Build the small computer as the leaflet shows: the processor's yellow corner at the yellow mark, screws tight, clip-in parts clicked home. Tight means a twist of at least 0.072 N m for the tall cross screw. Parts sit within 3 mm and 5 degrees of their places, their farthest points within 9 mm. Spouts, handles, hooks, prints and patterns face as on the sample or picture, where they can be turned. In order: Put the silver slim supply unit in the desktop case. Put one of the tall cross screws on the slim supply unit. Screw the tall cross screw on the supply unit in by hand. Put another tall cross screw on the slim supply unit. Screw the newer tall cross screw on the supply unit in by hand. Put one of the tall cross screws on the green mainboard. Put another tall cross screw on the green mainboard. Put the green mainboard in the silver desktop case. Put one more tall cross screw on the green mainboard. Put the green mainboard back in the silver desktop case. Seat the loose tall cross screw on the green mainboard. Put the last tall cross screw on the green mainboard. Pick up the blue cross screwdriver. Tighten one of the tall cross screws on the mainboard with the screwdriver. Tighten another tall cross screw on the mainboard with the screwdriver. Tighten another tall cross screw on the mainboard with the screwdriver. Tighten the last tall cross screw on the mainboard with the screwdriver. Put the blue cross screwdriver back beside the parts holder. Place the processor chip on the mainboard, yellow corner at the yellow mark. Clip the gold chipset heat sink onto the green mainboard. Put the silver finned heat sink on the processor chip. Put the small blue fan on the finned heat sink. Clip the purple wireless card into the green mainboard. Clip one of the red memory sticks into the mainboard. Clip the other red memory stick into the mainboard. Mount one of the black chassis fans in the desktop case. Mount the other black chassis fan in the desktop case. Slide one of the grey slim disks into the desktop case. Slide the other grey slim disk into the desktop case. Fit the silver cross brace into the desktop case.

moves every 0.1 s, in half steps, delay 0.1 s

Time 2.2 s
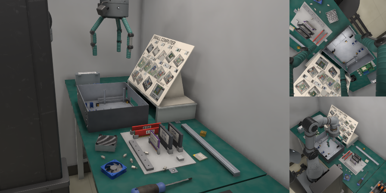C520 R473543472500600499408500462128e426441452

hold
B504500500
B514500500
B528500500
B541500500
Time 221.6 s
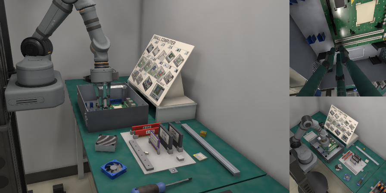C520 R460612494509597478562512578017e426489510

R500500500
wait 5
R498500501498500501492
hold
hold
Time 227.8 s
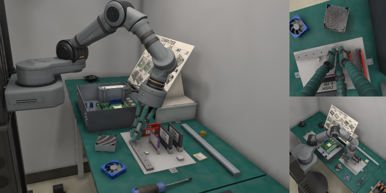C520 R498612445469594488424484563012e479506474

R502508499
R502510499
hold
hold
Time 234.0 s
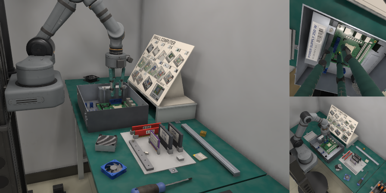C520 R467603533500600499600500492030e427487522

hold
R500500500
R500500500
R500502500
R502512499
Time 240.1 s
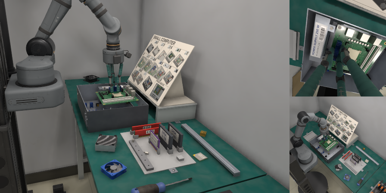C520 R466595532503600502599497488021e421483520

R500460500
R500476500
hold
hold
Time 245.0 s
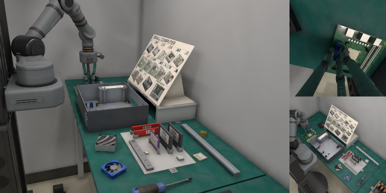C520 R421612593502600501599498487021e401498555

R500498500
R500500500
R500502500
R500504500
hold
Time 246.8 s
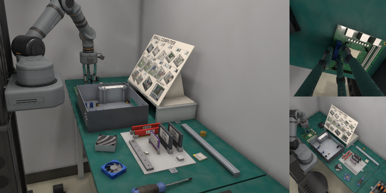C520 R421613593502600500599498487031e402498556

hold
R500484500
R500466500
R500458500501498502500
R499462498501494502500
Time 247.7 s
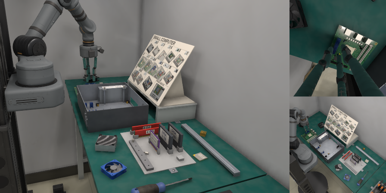C520 R422603592501600501600499500031e401493551

R530484477497428499500
R533486476497422499500
R534490473498420501500
R536492472500422500500
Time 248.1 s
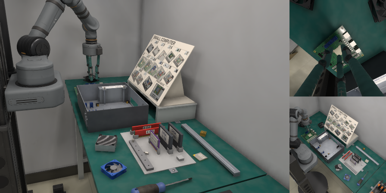C520 R428600588501600501587499549031e404489548

R536494471500422500500
R536494471499422498500
R536494472499420498500
R536496471498420501500
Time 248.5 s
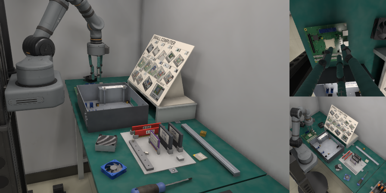C520 R436598582501600501546499589031e410486544

R537498470498422501500
R537502470500422500500
R534508471500420500500
R531514475499422498500e525504497
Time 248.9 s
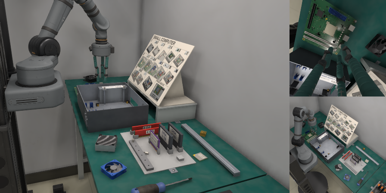C520 R443598575500600501489499599031e416485541

R527524481499428498500e525508503
R518528486500434500500e526510507
R511528491500450500500
R507522495500466500500
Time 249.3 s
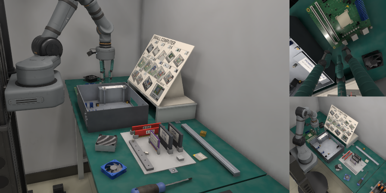C520 R449602571500600501440499580031e422486541

R501512497
hold
R500500500499500498500
hold
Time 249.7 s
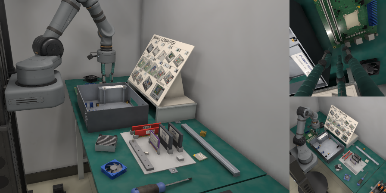C520 R450605570499600501428499570031e424487542

R498500501500500500500
hold
hold
R497488510501500497500
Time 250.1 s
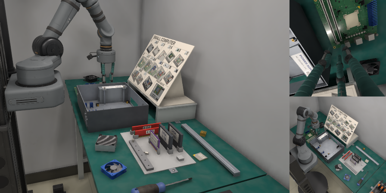C520 R450606570500600500428500570031e424487543

R491472521501500493500
R482452535504500488500
R478440548504500483500
R477436550504500483500
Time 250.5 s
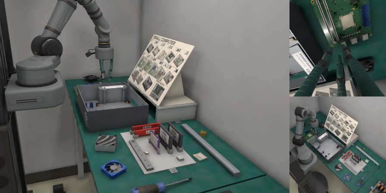C520 R448600574505600502428502570031e418485541

R480440547502502484500
R484452536504500488500
R489468526503500490500
R494484513
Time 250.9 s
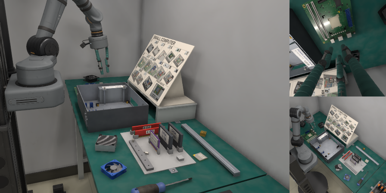C520 R444587584516599505429508570031e406482539

hold
hold
hold
B500499500
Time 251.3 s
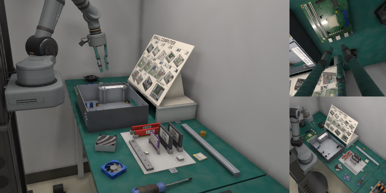C520 R443585586518598505429509570031e405481539

B500491500
B500477500
B500461501
B500450501
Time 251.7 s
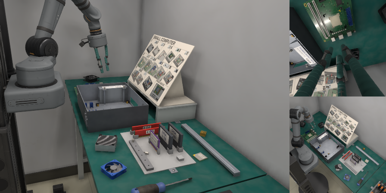C520 R445586581518598505429510570031e406482535

R503498497 B500446500
B500448500
B500457501
B500470501
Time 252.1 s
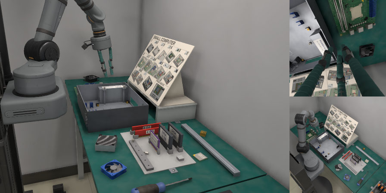C520 R454585559518598505429509570031e414482515

B500487500
hold
hold
hold
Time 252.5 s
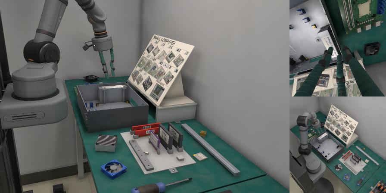C520 R456585555518598506429509570031e417481508

hold
hold
hold
R492512518500500496500
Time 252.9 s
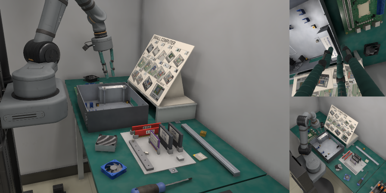C520 R455585555518598505429509570031e417482508

R486526534503500490500
R476542553505500485500
R474552560505502481500
R477558550503502481500
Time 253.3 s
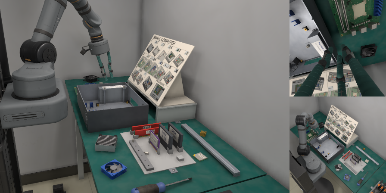C520 R452592563526596507430513571031e415484514

R483562537505500485500
R491558521504500490500
R496546510503500492500
R499526503
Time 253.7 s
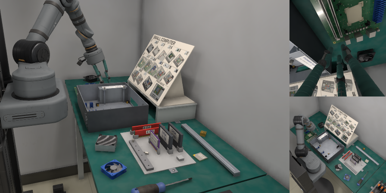C520 R449604570535593509432518571031e410493524

hold
hold
R500500500
hold
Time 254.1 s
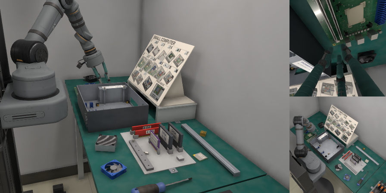C520 R449606570536593510433519571031e409495525

hold
R501500502
hold
R501500502
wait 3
R499506498
R499510498
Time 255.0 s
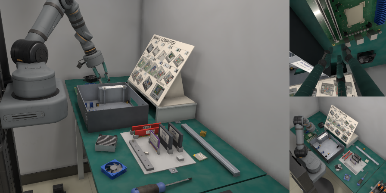C520 R449606570536593510432519571031e409495526

R499512498
R500512500
R500510500
R500508500
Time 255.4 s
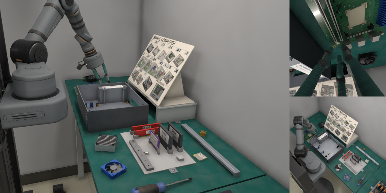C520 R449609570536593510432519571031e409496526

R500506500
hold
hold
hold
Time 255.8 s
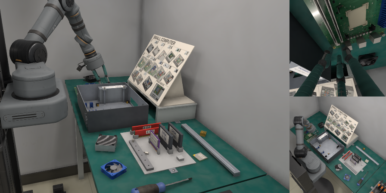C520 R449610570536593510433519571031e409497527

hold
R500504500
R500506500
R500506500
R500504500
R500506500
